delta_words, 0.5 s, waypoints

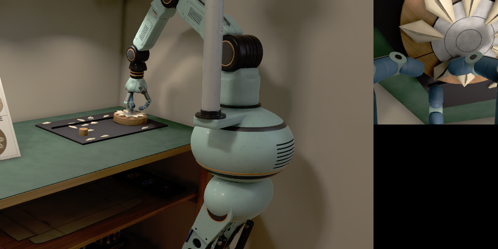R -188 465 1954, 0 99 13, -100 -1 5, 31, tips 0 -23 132, 21 12 133, -20 12 132. Base. Camera 518, 2 25 97, 100 -9 0

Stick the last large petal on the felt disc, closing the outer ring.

R left 51 up 17 near 47 tipnear 2 cw 11 tipleft 1 open 17t500491501i507504499m492504500 B500500500
